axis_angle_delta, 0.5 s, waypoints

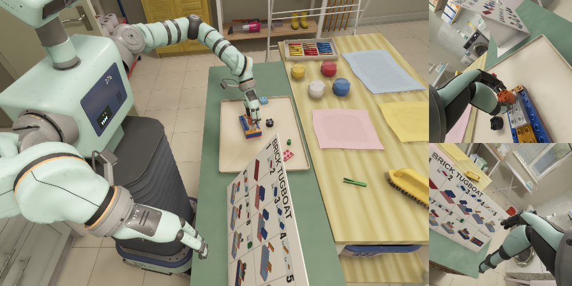R 429 -362 352, -1 0 -100, 100 0 -1, 81, tips 13 -10 103, 18 89 104, 3 90 105. L 484 234 78, 0 -1 -100, -60 80 -1, 25, tips 13 -20 104, 20 -58 105, 5 -58 105. Base. Camera 570 -484 748, -23 64 -74, 97 22 -11

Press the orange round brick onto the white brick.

right position: 0.0 0.0 0.0; rotation: -0.19 0.98 0.04 0.1
left position: 0.0 -0.1 -0.8; rotation: -0.49 -0.30 -0.82 1.7; gripper: 1.0; thumb: 0.1 -1.6 -0.5; index: -0.1 0.7 -0.2; middle: 0.0 0.8 -0.3
base: 0.0 0.0 0.0
